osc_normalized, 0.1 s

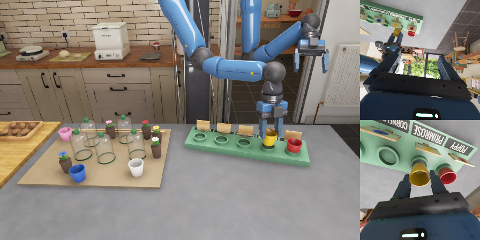R 596 38 986, 18 -2 -98, 9 100 0, 50. L 462 283 1162, 64 -37 -67, 50 87 0, 94. Base. Camera 1232 -470 1487, -84 22 -50, 27 96 -4

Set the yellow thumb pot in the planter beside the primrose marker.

[0.002, 0.000, -0.026, 0.000, 0.000, 0.000, 0.03, 0.000, 0.000, 0.000, 0.000, 0.000, 0.000, -1.00, 0.000, 0.000, 0.000]
